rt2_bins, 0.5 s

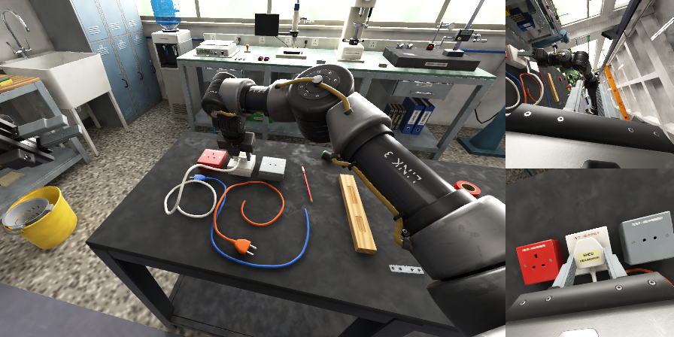R 721 -114 65, 37 -18 -91, -44 -90 0, 49. L 577 254 307, 13 -97 21, -51 11 85, 26. Base. Head -13 40. Camera 132 -19 514, 74 -17 -65, -23 -97 0

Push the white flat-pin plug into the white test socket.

0 128 128 112 131 132 128 165 128 128 128 128 128 128 194 128 128 128 128 128
